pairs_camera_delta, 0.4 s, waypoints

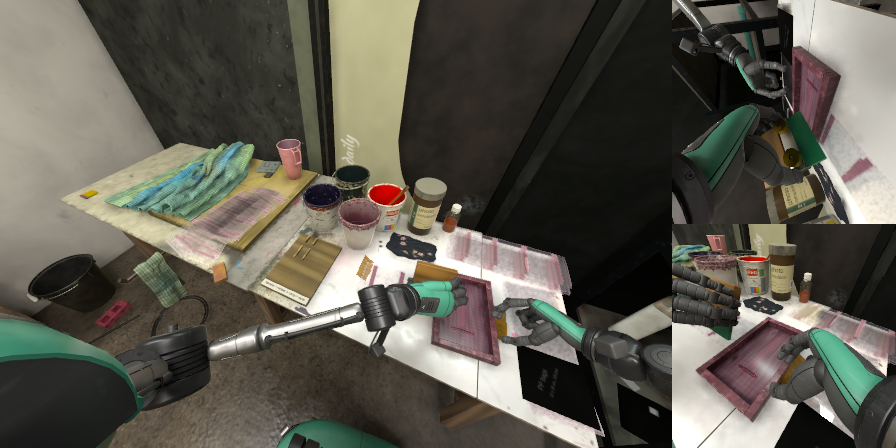R 384 232 529, -53 52 67, 9 -76 65, 38, tips 15 18 125, 24 71 126, 6 71 125, -10 41 66, -22 39 59. L 228 153 551, 33 -16 93, -93 -25 29, 83, tips 15 0 124, 21 -98 125, 4 -98 125, -13 -97 122, -28 -92 108. Base. Camera 594, -4 -72 -69

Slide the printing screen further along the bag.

R: position x=+2 y=-8 z=+9 rotation rx=+9.9 ry=-12.4 rz=-24.9 grip=-18 thumb thumb_x=+0 thumb_y=+8 thumb_z=+0 index index_x=+0 index_y=-3 index_z=+0 middle middle_x=+0 middle_y=-3 middle_z=+0 ring ring_x=+0 ring_y=+0 ring_z=+1 little little_x=+0 little_y=+0 little_z=+0 | L: position x=+0 y=+0 z=+0 grip=-15 thumb thumb_x=+2 thumb_y=-47 thumb_z=-7 index index_x=-1 index_y=+35 index_z=-1 middle middle_x=+0 middle_y=+9 middle_z=+0 ring ring_x=+0 ring_y=+7 ring_z=+1 little little_x=+0 little_y=-1 little_z=+0 | base forward=+0 left=+0 turn_left=+0.0
